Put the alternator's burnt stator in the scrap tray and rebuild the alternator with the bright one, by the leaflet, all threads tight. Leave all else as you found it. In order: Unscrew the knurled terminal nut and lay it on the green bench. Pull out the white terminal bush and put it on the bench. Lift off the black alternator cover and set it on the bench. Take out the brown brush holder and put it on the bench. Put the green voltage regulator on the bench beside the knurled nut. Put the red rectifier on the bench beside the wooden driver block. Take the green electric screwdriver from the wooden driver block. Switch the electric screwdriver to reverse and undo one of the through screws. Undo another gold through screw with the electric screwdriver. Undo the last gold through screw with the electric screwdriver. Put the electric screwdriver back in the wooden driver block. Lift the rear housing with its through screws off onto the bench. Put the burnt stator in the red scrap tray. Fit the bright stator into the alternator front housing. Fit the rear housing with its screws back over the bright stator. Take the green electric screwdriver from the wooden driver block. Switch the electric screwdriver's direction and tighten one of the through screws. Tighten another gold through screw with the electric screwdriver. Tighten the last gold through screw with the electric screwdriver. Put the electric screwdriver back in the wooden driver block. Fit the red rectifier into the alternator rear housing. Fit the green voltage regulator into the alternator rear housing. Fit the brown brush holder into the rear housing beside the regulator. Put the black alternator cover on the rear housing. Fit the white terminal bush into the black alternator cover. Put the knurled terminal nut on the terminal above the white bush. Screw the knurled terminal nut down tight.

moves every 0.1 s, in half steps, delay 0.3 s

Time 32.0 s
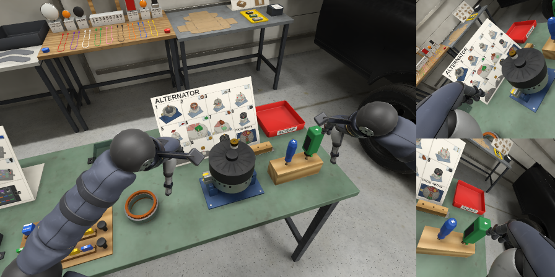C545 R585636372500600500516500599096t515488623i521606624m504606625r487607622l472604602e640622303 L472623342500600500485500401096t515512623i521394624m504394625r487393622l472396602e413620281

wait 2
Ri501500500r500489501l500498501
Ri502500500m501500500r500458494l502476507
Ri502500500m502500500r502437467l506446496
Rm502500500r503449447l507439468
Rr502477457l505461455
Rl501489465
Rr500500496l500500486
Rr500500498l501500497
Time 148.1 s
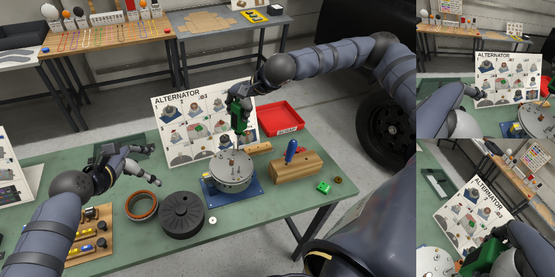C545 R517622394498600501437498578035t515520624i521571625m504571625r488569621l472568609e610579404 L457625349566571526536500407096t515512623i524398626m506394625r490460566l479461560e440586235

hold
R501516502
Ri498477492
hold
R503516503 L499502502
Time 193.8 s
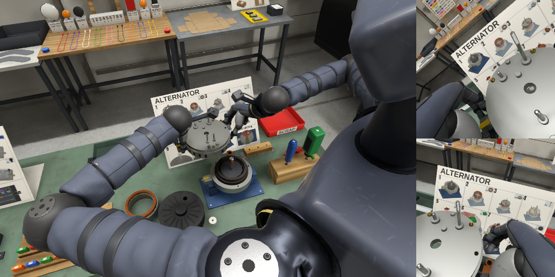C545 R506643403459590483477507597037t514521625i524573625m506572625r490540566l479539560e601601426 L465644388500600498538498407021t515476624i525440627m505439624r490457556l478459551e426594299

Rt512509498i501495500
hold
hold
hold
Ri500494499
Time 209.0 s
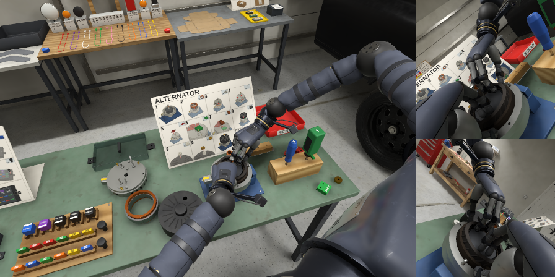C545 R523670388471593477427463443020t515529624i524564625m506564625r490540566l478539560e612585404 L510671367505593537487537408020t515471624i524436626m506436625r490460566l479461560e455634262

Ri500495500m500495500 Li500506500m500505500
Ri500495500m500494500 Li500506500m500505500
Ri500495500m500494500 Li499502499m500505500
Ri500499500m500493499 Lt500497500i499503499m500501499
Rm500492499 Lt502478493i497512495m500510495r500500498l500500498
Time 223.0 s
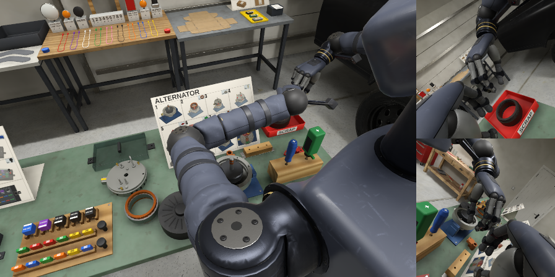C545 R579638440474594477421465450025t515527624i524567625m507567625r490540566l479539559e641576403 L565638420512594532482534408025t515474624i524433625m506433625r490460566l479460559e478609350

B508500570
B508500572
B508500570
B508500565
B507500558
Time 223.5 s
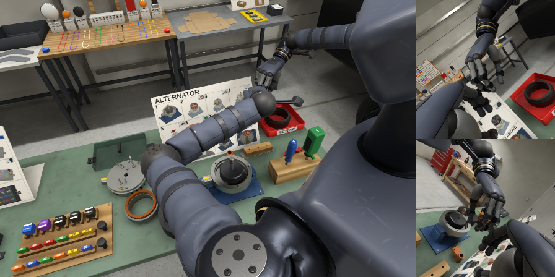C545 R540637443480594471434465433025t515527624i524567625m507567625r490540566l479539559e608576422 L531638420504594534504534406025t515474624i524433625m506433625r490460566l479460559e463609330

L501498498 B505500547
B504500533
B503500518
R507500502 L507500502
R507500502 L507500502
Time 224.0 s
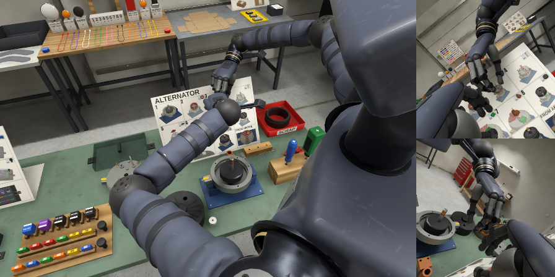C545 R504637437487594468450466421025t515527624i524567625m507567625r490540566l479539559e578576431 L501638412497594534524534409025t515474624i524433625m506433625r490460566l479460559e454609312

hold
hold
hold
hold
hold
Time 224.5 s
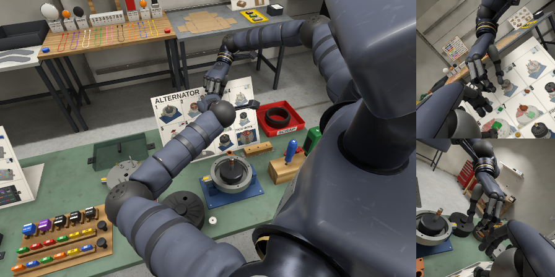C545 R502638436487594467452465420025t515527624i524567625m507567625r490540566l479539559e577576431 L499638412496594534526534410025t515474624i524433625m506433625r490460566l479460559e454609311

hold
L488506489500504500500
R497500497 L472516477500508500500
R485504485 L453526459501514502500
R473510470 L439534447502520501500
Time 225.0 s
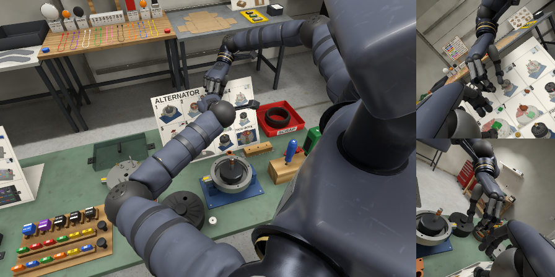C545 R502637436487594467452465420025t515527624i524567625m507567625r490540566l479539559e577576431 L499638412496594534525534409025t515474624i524433625m506433625r490460566l479460559e453609310

R457518452501502502500 L428540439502522499500e444500408
R443524439 L427542436500522500500e448490405
R436528431501502502500 L427540436501524502500e454482405
R433530428 L428542438501524502500e462476411
R433530426499502502500 L426542438500524500500e467464420
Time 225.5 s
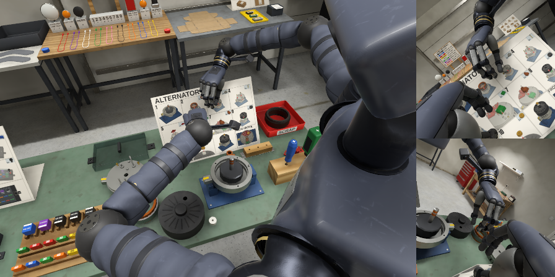C545 R495641429486594468451465420025t515527624i524567625m507567625r490540566l479539559e573577431 L484647399501593536510535407025t515474624i524433625m506433625r490460566l479460559e440610289

R430530424499504504500 L426542438500524500500e470448432
R431530426 L426542438502524499500e473424451
R433530426501502502500 L430542439502524499500
R434530430501504502500 L429540441501522502500
R437528433501504504500 L428536444501520502500
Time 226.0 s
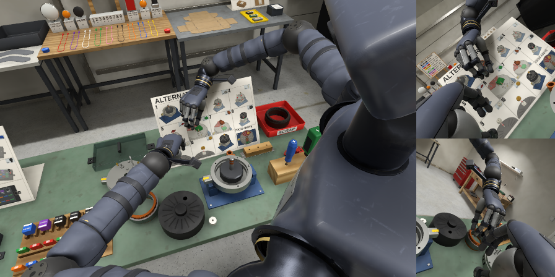C545 R476649409484593468450464421025t515527624i524567625m507567625r490540566l479539559e560580430 L465658382508593535488536407025t515474624i524433625m506433625r490460566l479460559e431598269

R437528433 L427536442501522502500e502444522
R434530430499502504500 L430540439500524500500e501486504
R430530424 L429544435498524501500e497518490
R430530422501502502500 L427544436500524500500
R433538428501504502500 L432542438500522500500
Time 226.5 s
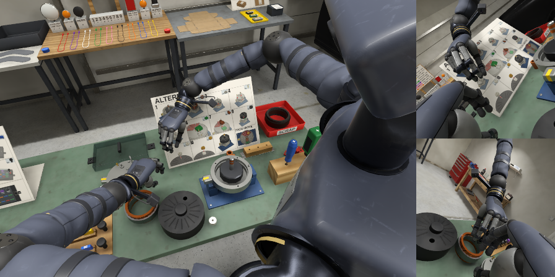C545 R458657390482593468449464422025t515527624i524567625m507567625r490540566l479539559e544587424 L445669366514593535469538413025t515474624i524433625m506433625r490460566l479460559e430580271

R439548434501504504500 L438538445501520502500e500560477
R458562456 L453530459499516502500e500562473
R479578479 L466522468498510501500e503544482
R494570493 L483508486500506500500
R500550500
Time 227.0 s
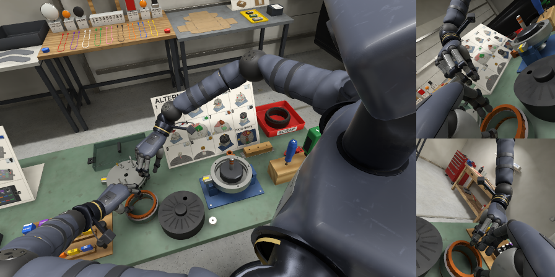C545 R440668371480593469448463423025t515527624i524567625m507567625r490540566l479539559e527597413 L427680350520593532452538421025t515474624i524433625m506433625r490460566l479460559e430592267

R502526501
hold
L500500500
hold
R500500500
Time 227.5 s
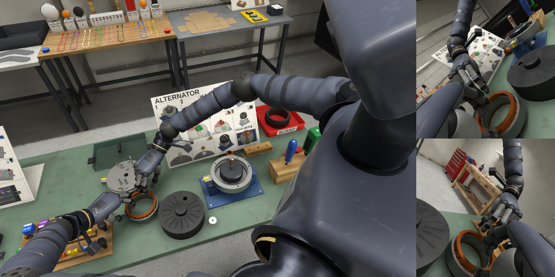C545 R438682369479593469448462423025t515527624i524567625m507567625r490540566l479539559e525606408 L424682347521593531448537423025t515474624i524433625m506433625r490460566l479460559e430595266

R498508501 L498506501
R498516501 L498516501
R498524499 L498524501e505528503
R498526499 L498528499e508532498
R499524498 L498526499e507528502
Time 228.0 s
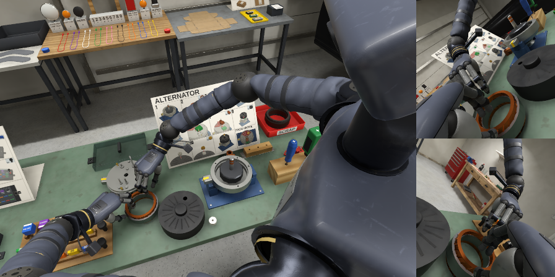C545 R438683369479593469448463423025t515527624i524567625m507567625r490540566l479539559e525608407 L423683347521593531448537423025t515474624i524433625m506433625r490460566l479460559e430596267

R500520500 L500520500e506520505
R500512500 L502512499e502516501
hold
R500500500
hold
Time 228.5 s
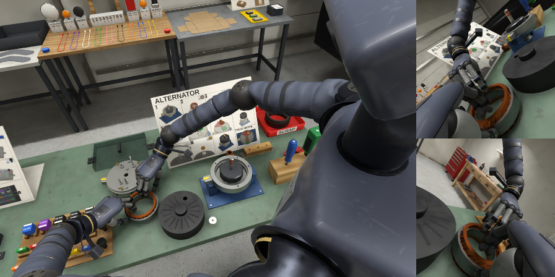C545 R438689369479593469448463423025t515527624i524567625m507567625r490540566l479539559e524612404 L423689347521593531448538423025t515474624i524433625m506433625r490460566l479460559e432603267

Rt500502500i500498500m500498500 Lt500497500i500502500m500502500
Rt500504500i500495500m500495500 Lt500495500i500505500m500504500
Rt500504500 Lt500495500i500505500
Rt500502500i500495500m500495500 L500500500t500495500i500505500m500504500
Rt500499500i500495500m500495500 Lt500495500i500505500m500504500
Ri500495500m500495500 Lt500495500i500505500m500504500
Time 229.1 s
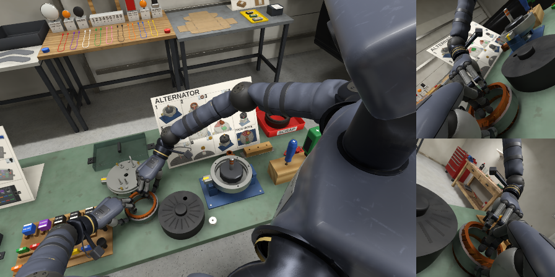C545 R438690369479593469448463423019t515529624i524563625m507563625r490540566l479539559e524612404 L423690347521593531448537423018t515470624i524437625m506436625r490460566l479460559e432603267

Ri500495500m500495500 Lt500495498i500503499m500502499
Ri500495500m500495500 Lt503475490i498512495m499511495r500500498l500500499
Ri500495500m500500499 Lt506458476i496521490m499520489r500500497l500500497
Rt501508498i499497498m499497498 Lt508452469i495526487m499524486
Rt503529490i497488494m499487493r500500498l500501498 Lt508458471r500500497l501500498
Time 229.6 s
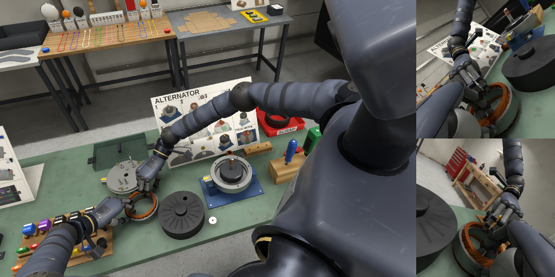C545 R438689369479593469448463423014t515528624i524556626m507557626r490540566l479539559e524612404 L423690347521593531448537423011t515466624i524441625m506439625r490460565l479460559e432603267

Rt506545477i495479489m498478488r500500497l501500497 Lt508459472r500500497l501499498
Rt507549470i494475486m498475484l501500497 L501500502502502499500l501499498
Rt507547471i494474486r500500497l501501497 Lr500500497l500500498
Rt508547471i494473485m497473483r500500497l501501498 Ll500500498
Rl500500498 Lr500499497l500500498
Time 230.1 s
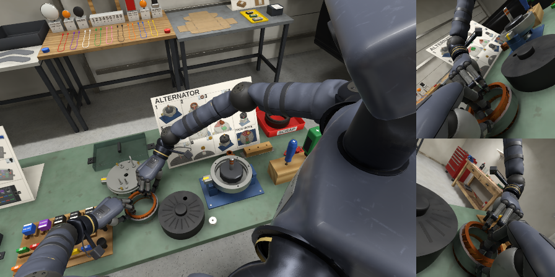C545 R438690369479593469448463423008t515532623i524555625m507556625r490540563l479539557e524612404 L423689347520593530448536423003t514459622i523442625m505440625r490460561l479460555e432603267

Rr500500497l500500498
Ll500499498
Rr500501497l500501498 Lr499499498
hold
R498498499
Rr499501498l500501499
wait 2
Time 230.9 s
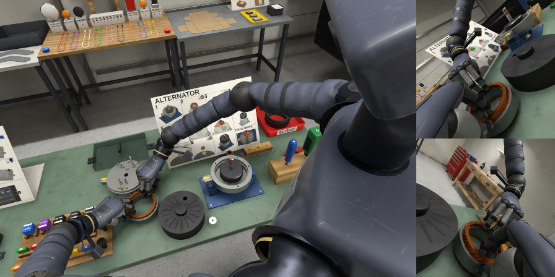C545 R438690369479593470448463423008t515533623i523555625m507556626r490542557l478541552e524612404 L423689347520593530448536423003t514460622i523442625m505440625r490458556l478459551e432602267

R498488499 L500490500
R498476499 L500478500
R500460500 L500460500
R504444499 L504442499
R504424501 L506422498e490462465
R504414501 L504410499e491452463
R502412499 L501410498503500497500
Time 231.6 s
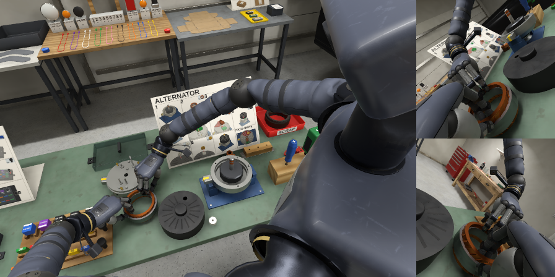C545 R437684369480593470448463423008t515533623i523555625m507556626r490542556l478541551e525606407 L422685347520593530448536423003t514460622i523443625m505441624r490458556l478459551e430597265

R502420499 L501418498
R502438499 L502436499
R502454499 L502454499t508458471r500499500
R502474499 L502474499
hold
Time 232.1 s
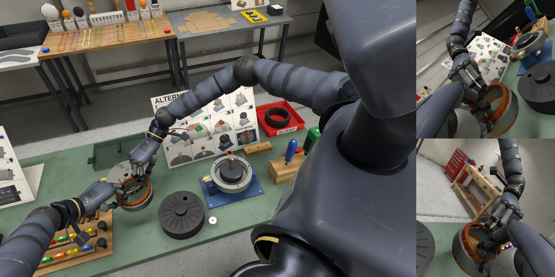C545 R437663369479593470448464423002t515538622i523555625m507556626r490542556l478541551e527591414 L422663347520593530448537423004t514460622i523442625m505440625r490458556l478459551e429584257

R504496499494500502500
L501496498506502498500
R504496499497498503500
hold
L504494499
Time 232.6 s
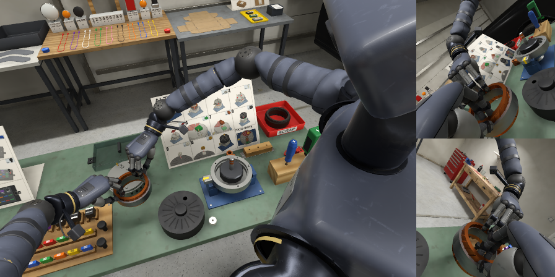C545 R437660369480593469447463423002t515538622i523555625m507556626r490542556l478541551e528590414 L422660347521593530448537423003t513460622i523442625m505440625r490457556l478459551e429583256

R502496499
hold
L504494499
L508492498
hold
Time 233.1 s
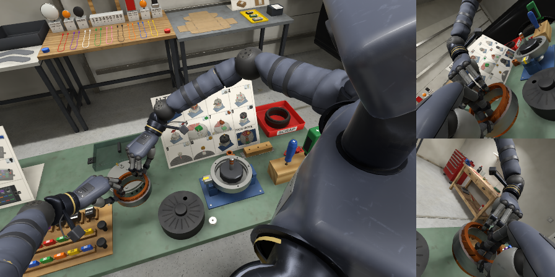C545 R437660369479593469448463423002t515538622i523555625m507556626r490542556l478541551e528590414 L422660347521593531448537423004t513460622i523442625m505440625r490457556l478459551e429583256

hold
hold
hold
B496500493
B487500478
R506494498497500503500 L508492500 B477501459
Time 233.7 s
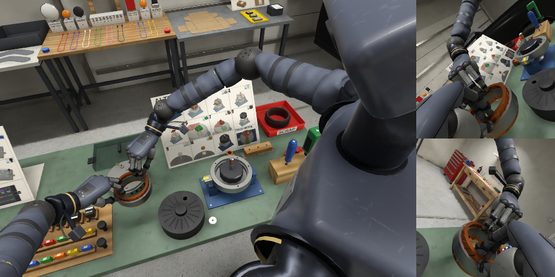C545 R437660369479593469448463423002t515538622i523555625m507556626r490542556l478541551e528590414 L423660347520593531448537423004t513460622i523442625m505441625r490457556l478459551e429583256

R512490499 B469502444
R517490501 L519488501i496525487 B464502436
B463502437
B466502441
B473501452
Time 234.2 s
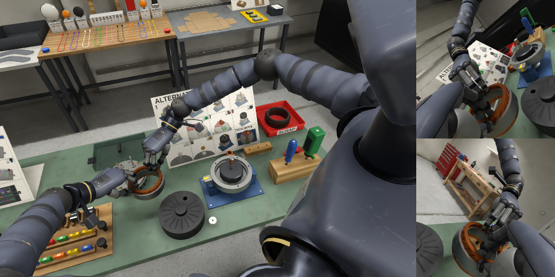C545 R456660378475593472438463431002t515538622i523555625m507556626r490542556l478541551e557590409 L439660357525593528439537430004t513460622i523442625m505441625r490457556l478459551e434583268

R493498496 B482501468
R493498498 B491500486
R493498498 L496496499
hold
hold
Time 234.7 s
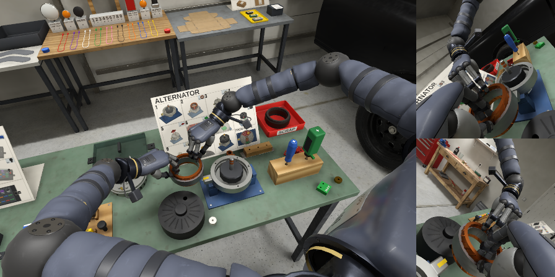C545 R485659384470593477427462443002t515538622i523555625m507556626r490542556l478541551e585590400 L465659368529593523427537443004t513460622i522442625m505440625r490457556l478459551e442583280

hold
hold
hold
hold
hold
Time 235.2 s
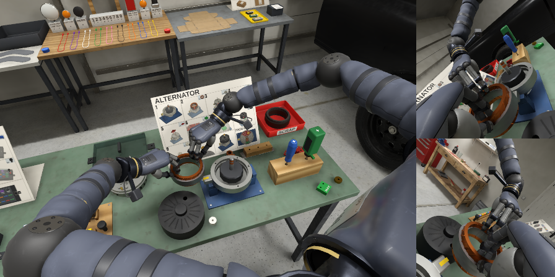C545 R484660384470593477427462443002t515538622i523555625m507556626r490542556l478541551e584590400 L463660367529593523427537442004t513460622i522442625m505440625r490457556l478459551e442583279

hold
R503476497 L501476498
R506456498 L503454497
R510432499 L512430497504500499500
R521422500498498501500 L522420498
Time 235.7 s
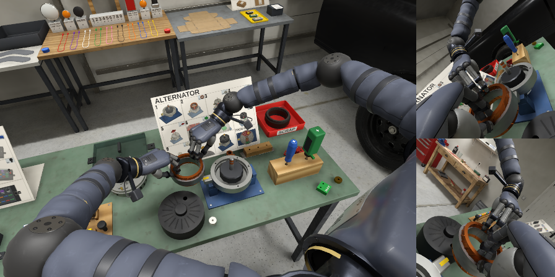C545 R484659384471593477427463443003t515537622i523555625m507556626r490542556l478541551e585589400 L463659367529593523427537442004t513460622i522442625m505440625r490457556l478459551e441582279

R545430506499494502500 L548430501503496497500e497468474
R569452509499492502500 L576452503503494495500e498476480
R585470513497490503500 L593470504503492497500e501482496
R589476514497488503500 L598478507503492497500e502484501
R591482511499490502500 L597482505503492497500e505486511
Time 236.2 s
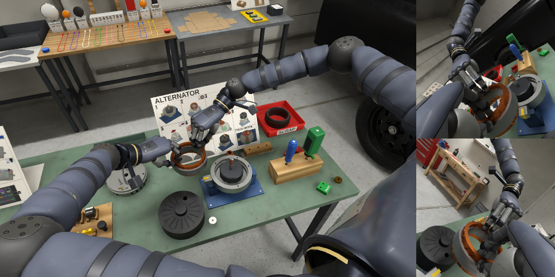C545 R491643385471593477428463441003t514538622i523555625m507556626r490542556l478541551e594577403 L471643367528593525429537441004t513460622i522442625m505440625r490457556l478459551e441572274

R586484510499490502500 L595484504503492497500t507458471e507484517
R579496508498490501500 L586496502503494497500e507496525
R564512506498490501500 L571512502503494497500e503518524
R538536503 L542536500e499538519
R513554501t510542472i495474486r500501499 L512552499e493558506
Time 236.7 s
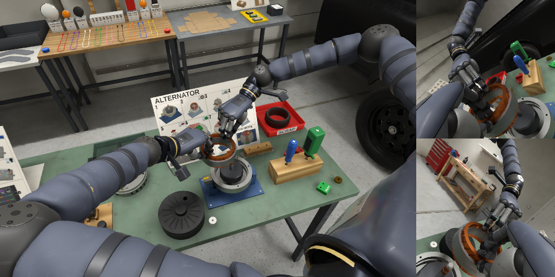C545 R514639389473593475434463435003t514537622i523555625m507556626r490542556l478541551e614574405 L496639370526593527434537435003t513460622i522442625m505440625r490457556l478459551e443566278

R498560499 L498560499e492566500
R495556497 L495556497e497564503
R501548496 L501546496e498554501
R505534496 L503534497e498540499
R504514499 L504514499e499522496
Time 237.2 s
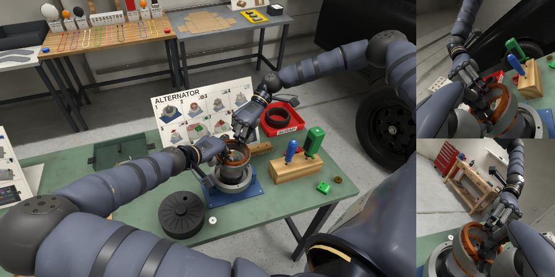C545 R521652390475593474436464433003t515537622i523555626m507556626r490543556l478541551e615582405 L503652370526593527436538433003t512460622i522442625m505440625r490457556l478459551e443577282

Le498512494
R501496498e500504500 Le498512492
Re500500500
R501496498497500503500
hold
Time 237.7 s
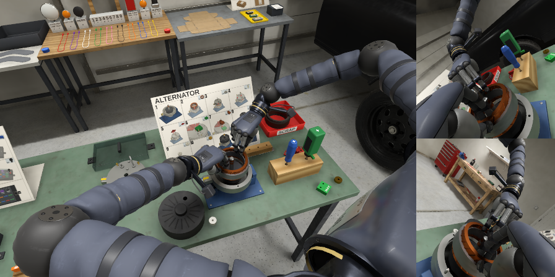C545 R521659390475593474436464433003t515537622i523555626m507556626r490543556l478541551e614585405 L503659370526593528436538433003t512460622i522442625m505440625r490457556l478459551e443582282

L503496497
R501504498 L503504497
R501514498 L501514498
R501522498 L501520498
R501522498 L502522499e501536498
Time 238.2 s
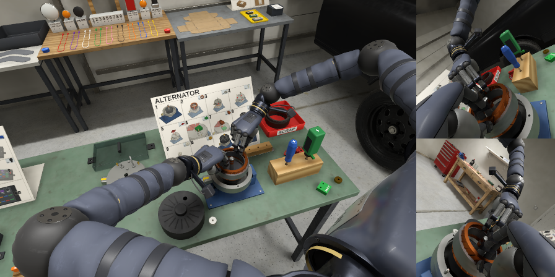C545 R521659390474593474436463433003t515537622i523555626m507556626r490543556l478541551e614585405 L503659370526593528436538433003t512460622i522442625m505440625r490457556l478459551e443583282

R501520498 L502520499e501532496
R501514498 L501514498e501526496
R501510498 L501510498e501522496
R501508498 L501510498e501520496
R501504498 Le501518496
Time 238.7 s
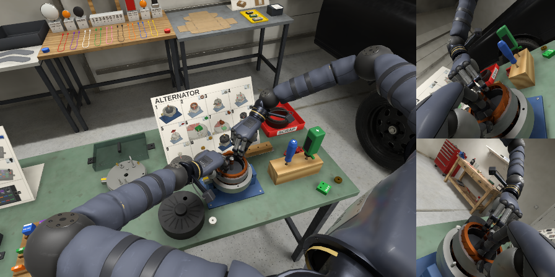C545 R521666390474593474436463433003t515537622i523555626m507556626r490543556l478541551e612590405 L503666370526593527436538433003t512460622i522442625m505440625r490457556l478459551e443589283

hold
hold
hold
hold
hold
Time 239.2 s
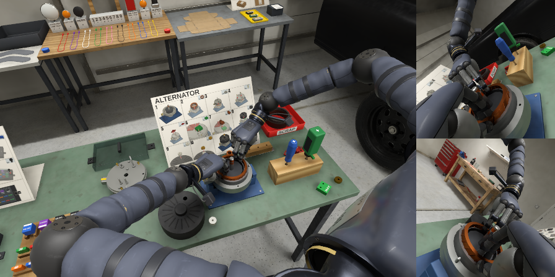C545 R521668390474593474436463433003t515537622i523555626m507556626r490543556l478541551e612591405 L503668370526593528436538433003t512460622i522442625m505440625r490457556l478459551e443590283

R503494495
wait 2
L501496498
L501496498
L501496498504500499500
R501500498 L501500498
R503504497 L501504498
R501506498 L502506499
